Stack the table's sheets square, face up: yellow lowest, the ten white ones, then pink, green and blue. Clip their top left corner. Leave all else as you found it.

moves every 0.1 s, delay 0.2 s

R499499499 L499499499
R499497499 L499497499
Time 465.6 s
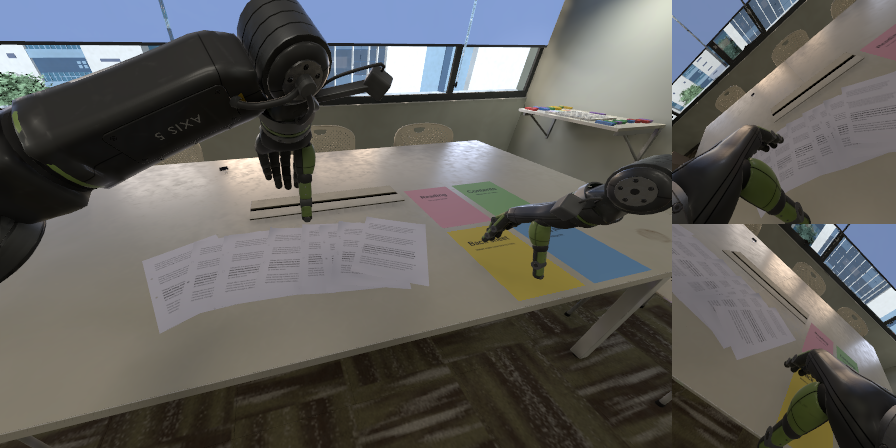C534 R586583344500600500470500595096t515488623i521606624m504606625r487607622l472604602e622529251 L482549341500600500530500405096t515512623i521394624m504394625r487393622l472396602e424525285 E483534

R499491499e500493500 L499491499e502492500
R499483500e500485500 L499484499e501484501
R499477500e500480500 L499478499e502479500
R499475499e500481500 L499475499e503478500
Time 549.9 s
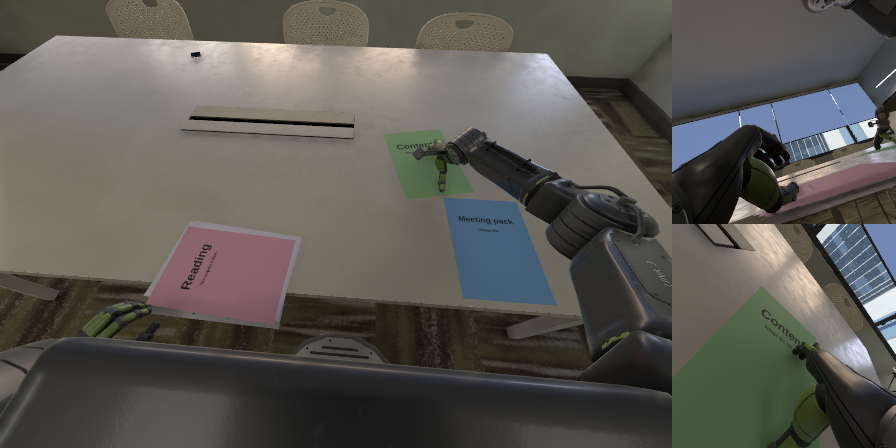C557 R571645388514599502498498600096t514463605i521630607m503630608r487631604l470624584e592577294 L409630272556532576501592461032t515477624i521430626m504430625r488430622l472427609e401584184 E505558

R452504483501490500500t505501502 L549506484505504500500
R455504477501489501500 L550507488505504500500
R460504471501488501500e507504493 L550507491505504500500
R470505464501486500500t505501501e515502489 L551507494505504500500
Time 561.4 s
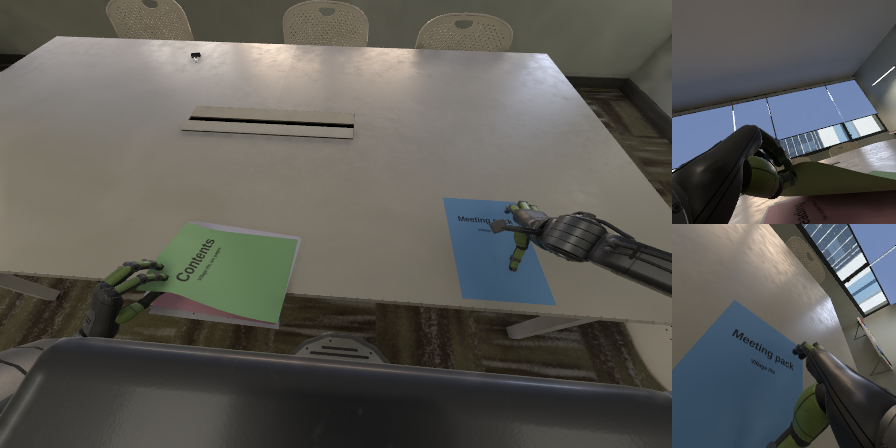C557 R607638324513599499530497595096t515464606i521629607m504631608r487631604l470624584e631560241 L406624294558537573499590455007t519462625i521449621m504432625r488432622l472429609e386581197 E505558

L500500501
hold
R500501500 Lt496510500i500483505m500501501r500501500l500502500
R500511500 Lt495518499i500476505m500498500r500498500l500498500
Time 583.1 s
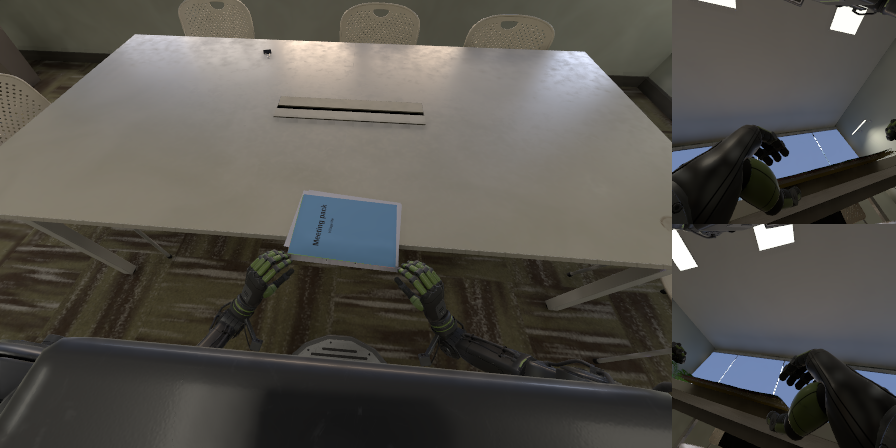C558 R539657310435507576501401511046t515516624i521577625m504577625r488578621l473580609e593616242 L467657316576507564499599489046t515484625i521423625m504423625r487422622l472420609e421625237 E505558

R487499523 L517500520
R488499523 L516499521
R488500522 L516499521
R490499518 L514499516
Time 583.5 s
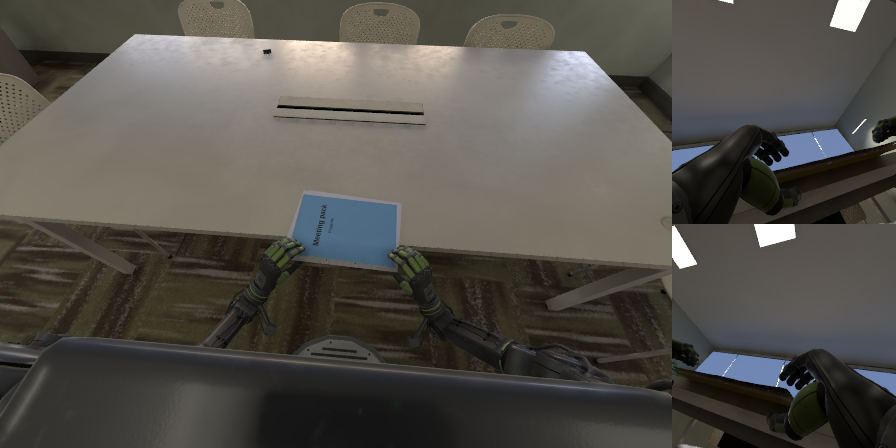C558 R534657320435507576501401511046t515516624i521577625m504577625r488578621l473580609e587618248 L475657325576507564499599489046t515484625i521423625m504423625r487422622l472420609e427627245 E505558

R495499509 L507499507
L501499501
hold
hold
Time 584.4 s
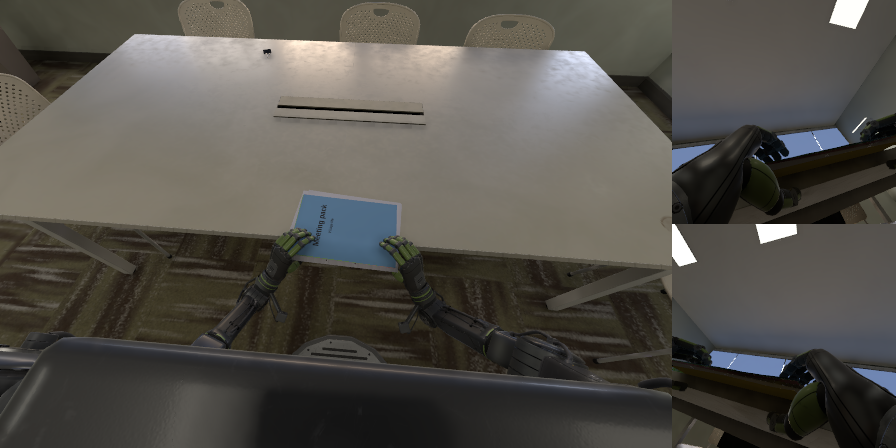C558 R531657326435507576501401511046t515516624i521577625m504577625r488578621l473580609e584619251 L479657331576508564499599489046t515484625i521423625m504423625r487422622l472420609e430627249 E505558

hold
Lt503493500i501502500
Lt501495501i501505500
Lt501495501i501506500
Lt500494500i501506499
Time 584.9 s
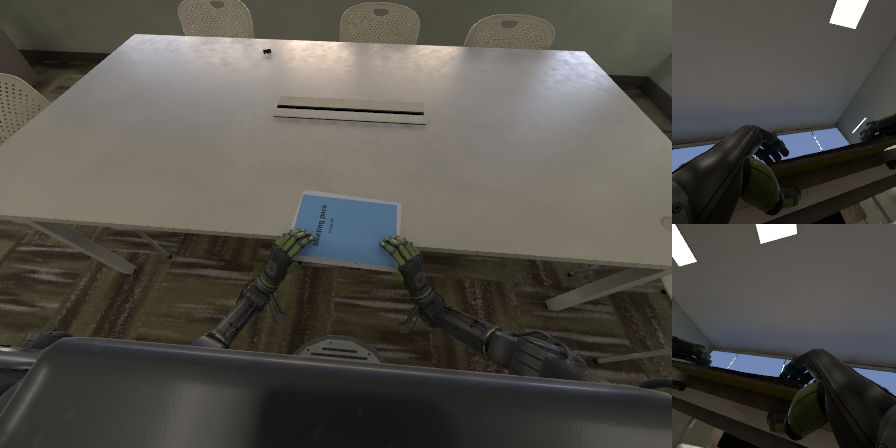C558 R531657326435507576501401511046t515516624i521577625m504577625r488578621l473580609e584619251 L479657330576508564499599489042t516480625i522424625m504423625r487422622l472420609e429627248 E505558

Lt501492500i500505499
Lt501492499i500505499
Lt501492499i500504499
Lt501492499i500504499
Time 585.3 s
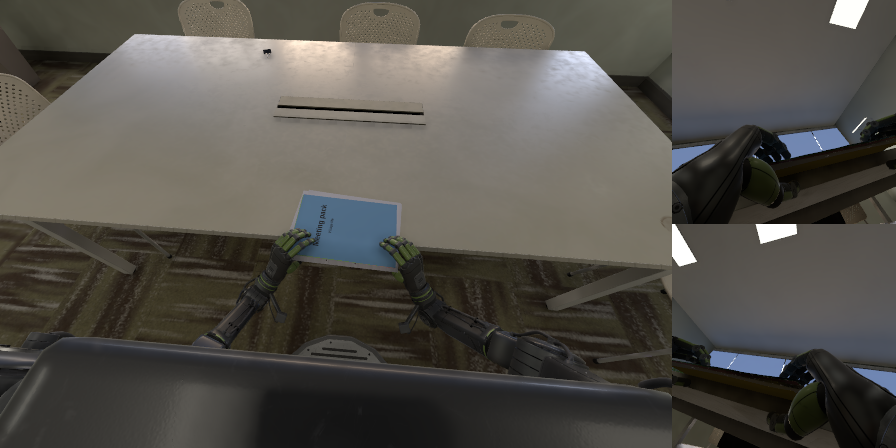C558 R531657326435507576501401511046t515516624i521577625m504577625r488578621l473580609e584619251 L479657330576508564499599489030t517473625i522431625m504423625r487422622l472420609e429627248 E505558

Lt501493499i500504499
Lt501493499
Lt501494499i499503500
Li499503500
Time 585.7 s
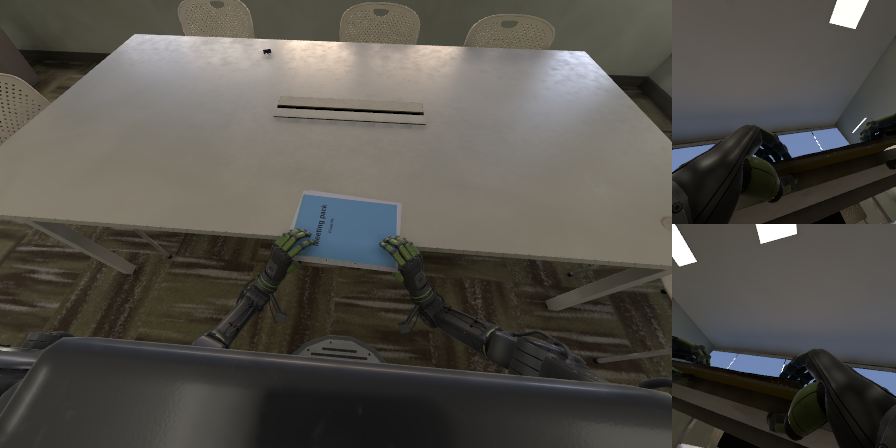C558 R531657326435507576501401511046t515516624i521577625m504577625r488578621l473580609e584619251 L479657330576508564499599489018t519463624i522437623m504423625r487422622l472420609e429627248 E505558

Li499503500
Rt504507500i500497500 Li500504499
Rt501505501i502498501 Li500504499
Rt500505501i501495499 Li500504499
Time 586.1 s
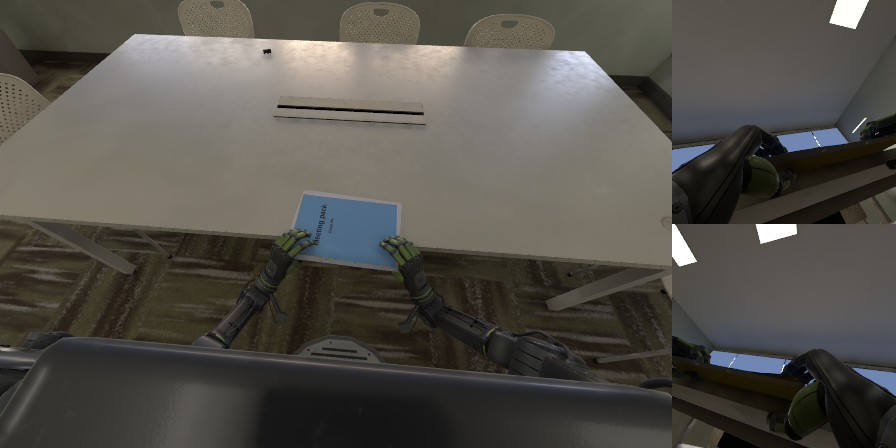C558 R531657326435507576501401511046t515516624i521577625m504577625r488578621l473580609e584619251 L479657330576508564499599489012t519459623i521440623m504423625r487422622l472420609e429627249 E505558

Rt500506500i501494499 Li500504499
Rt501507500 Lt500499500i500504499
Rt501507500i500496500 Li499505498
Rt501507500i500496500
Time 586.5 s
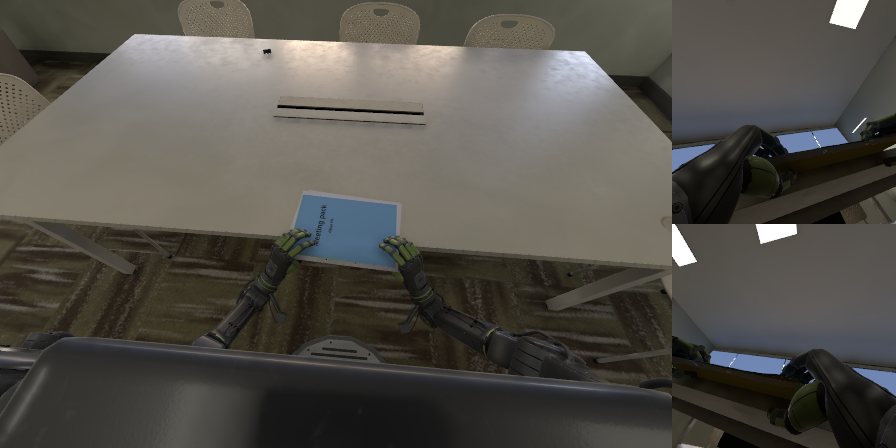C558 R531657326435507576501401511035t517524625i522570625m504577625r488578621l473580609e584619251 L479657330576508564499599489012t519460624i522443623m504423625r487422622l472420609e429627248 E505558

Rt501507499i500496499
Rt501507499i500495499 Li500504499
Rt501507499i500496499
Rt501506499i500497499
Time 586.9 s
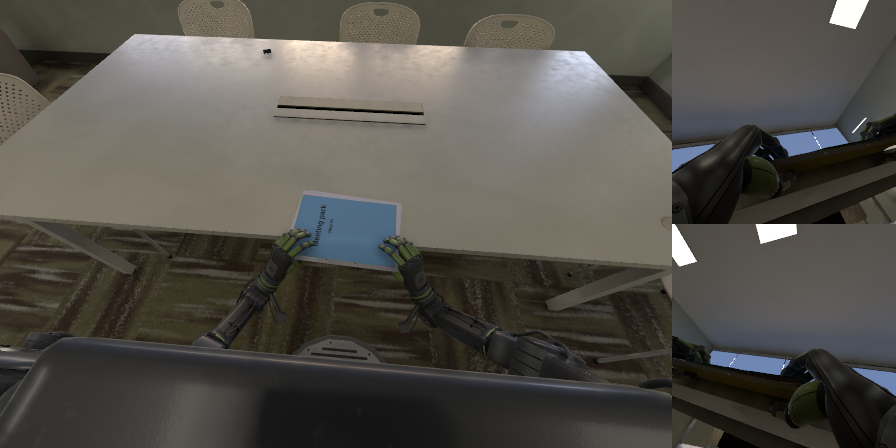C558 R531657326435507576501401511024t518533625i522565624m504577625r488578621l473580609e584619251 L479657330576508564499599489012t519461624i521444622m504423625r487422622l472420609e429627248 E505558

Rt501506499i500497499 Li500505498
Ri500497500
Li499505498
Rt500501500i499497500
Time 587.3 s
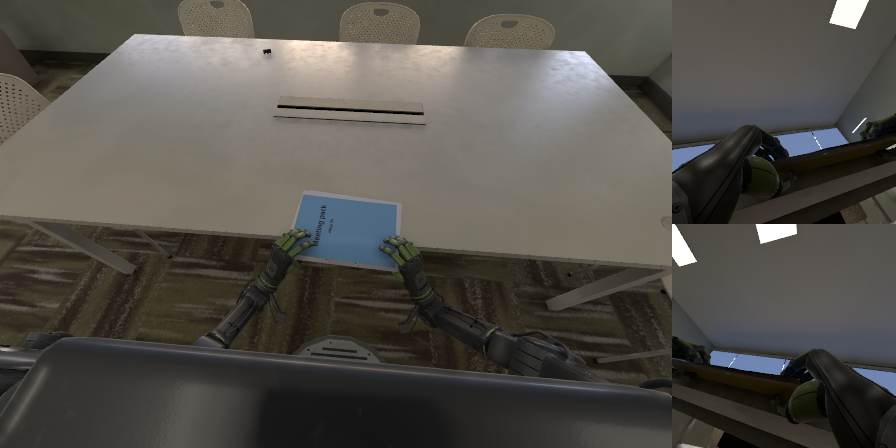C558 R531657326435507576501401511014t519541623i522561623m504577625r488578621l473580609e584619251 L479657330576508564499599489012t519461624i522445623m504423625r487422622l472420609e429627248 E505558

Ri499496499
R500497499i499496499 L500498500
R500496499i500496499 L500496500
R500496499t500501500i500496499 L500496499
R500496499t500501500i500495498 L500496499
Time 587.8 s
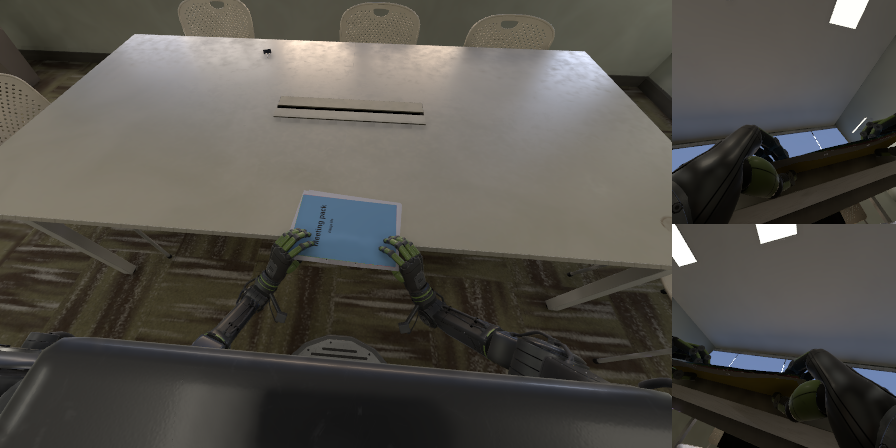C558 R531656326435507576501401511012t519541624i521558623m504577625r488578621l473580609e585619251 L479657330576508564499599489012t519461624i521445623m504423625r487422622l472420609e429627248 E505558

R499495500t500501500 L500495500
R499495500i499495498 L499495500
hold
L500499499
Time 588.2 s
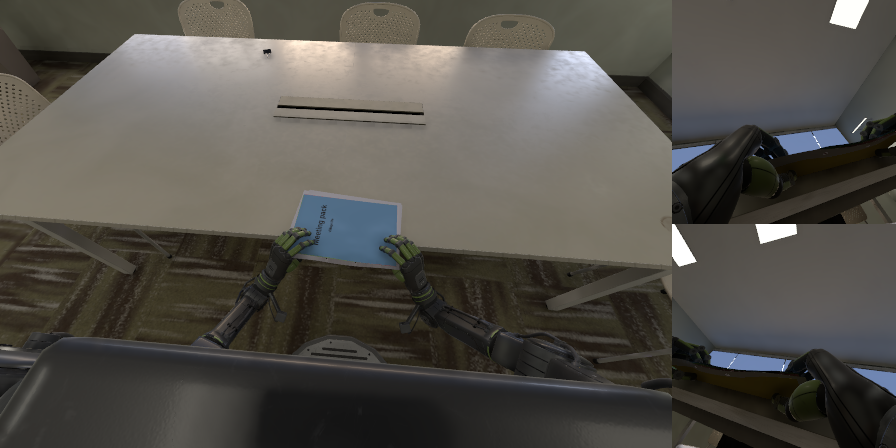C558 R531655326435507576501401511012t519539624i522556622m504577625r488578621l473580609e587618250 L479655330576508564499599489013t519461624i521445623m504423625r487422622l472420609e428627247 E505558

hold
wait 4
Re498502496
Re495504491
Re493505488
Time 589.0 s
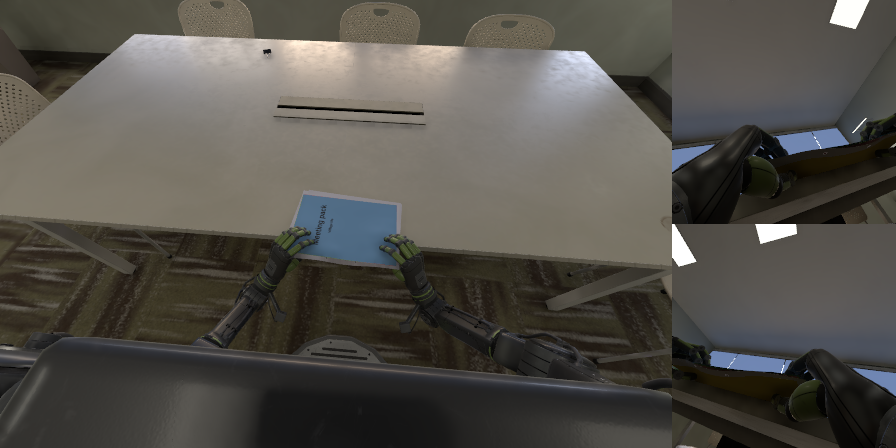C558 R531654326435507576501401511013t519539625i521555622m504577625r488578621l473580609e586618250 L479655330576508564499599489013t519461624i521445623m504423625r487422622l472420609e428627246 E505558

Re493506488
Re492506489
R499498500499500500500e495504488 L500498500499501500500
R499493500493501500500e509498483 L499492501493501501500
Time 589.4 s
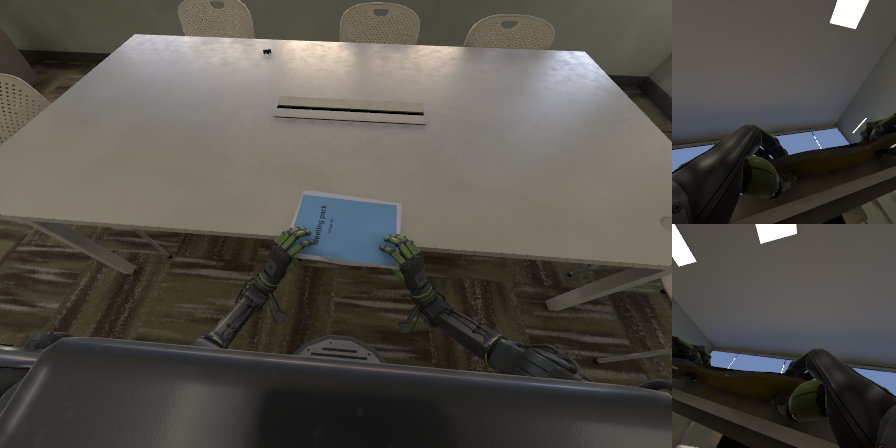C558 R531654326435507576501401511013t519539625i521555622m504577625r488578621l473580609e583621245 L479655330576508564499599489013t519461624i521445623m504423625r487422622l472420609e428627247 E505558

R500486501487501501500e522492479 L499486501487500501500
R501482501485500501500e526489479 L499482501485499501500i500505498
R501481502485500501500 L500481502485500501500
R501480503485500502500 L499480503485500501500
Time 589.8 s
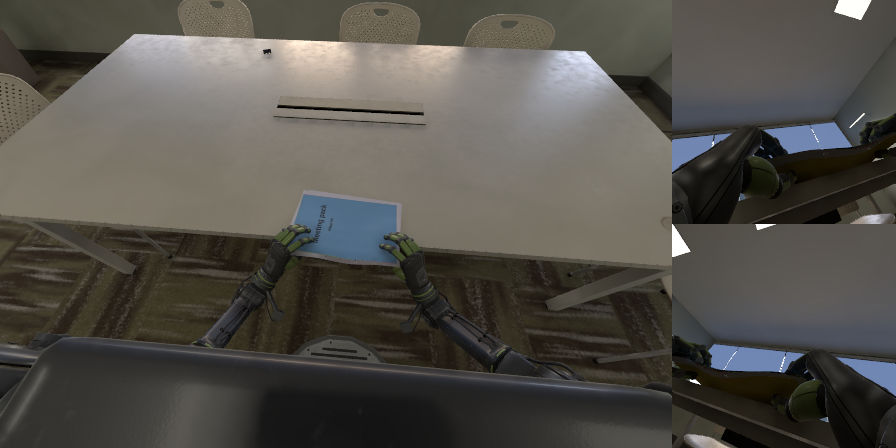C558 R531651326436517575502403524013t519539625i521555622m504577625r488578621l473580609e590619236 L479651331576517562498597476013t519462624i521445623m504423625r487422622l472420609e422626238 E505558

R501479505485500502500 L499479504485500501500
R501476507485500501500 L500476507485500501500
R501472509485501501500i500496498 L500472509485499501500t500497499
R501470512485501501500 L500469512485499501500
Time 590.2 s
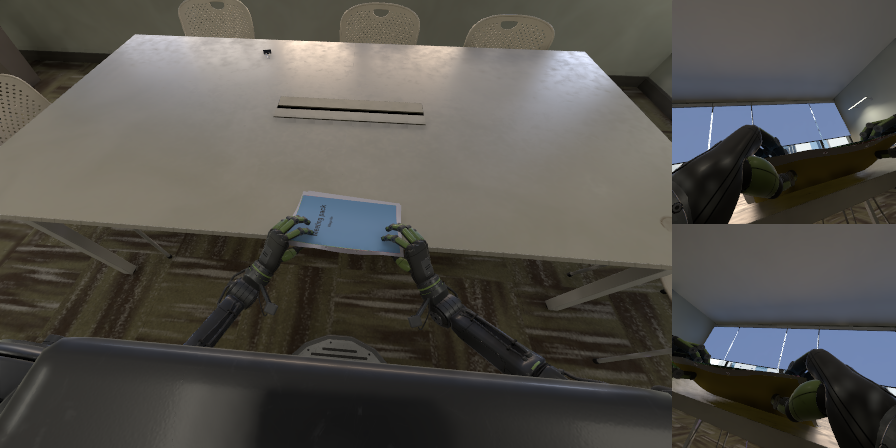C558 R531643328435532568504411546013t519539625i521555622m504577625r488578621l473580609e599613231 L479643333576533556496589454013t519462625i521445623m504423625r487422622l472420609e412622233 E505558

R501468515485500501500 L500468515485500501500
R501468518485500501500i500496499 L501468518485500501500
R501469520485500501500 L501470519485500501500
R501469521485500501500 L501471521485500501500
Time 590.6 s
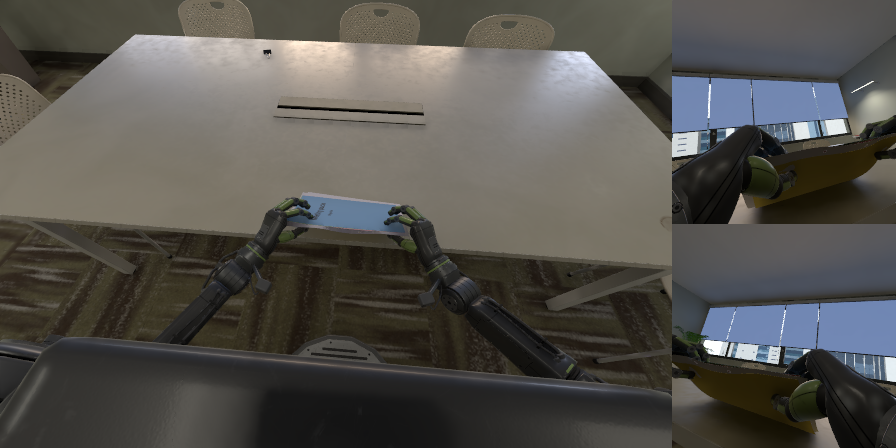C558 R532630334434546559506424565013t519539625i521555622m504577625r488578621l473580609e602611229 L480630338575546547494575435013t519462625i521445622m504423625r487422622l472420609e400616241 E505558

R501471523485500501500i500495498 L502472523485500502500
R501476523484500501500t500503499 L502473523485500502500
R502480522484501501500 L502475522485500501500
R503484521485501501500 L502477520485500501500
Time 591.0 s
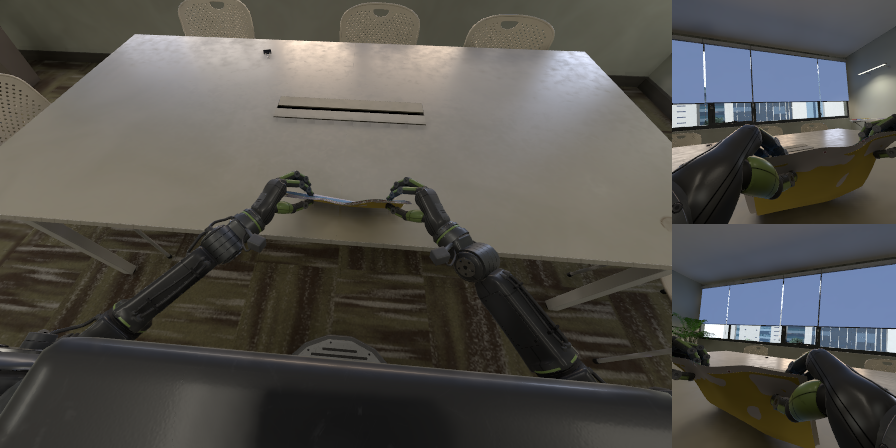C558 R532617343433557547507442581013t519538625i522554622m504577625r488578621l473580609e593617235 L481618347574558535493558419013t519462625i521445622m504423625r487422622l472420609e390604260 E505558

R503487519485500501500 L502478519485500502500e489460542
R502489518485500501500 L501480519485500502500
R502490519485501501500 L501481519485500501500
R502492520485502501500 L501485519485498501500
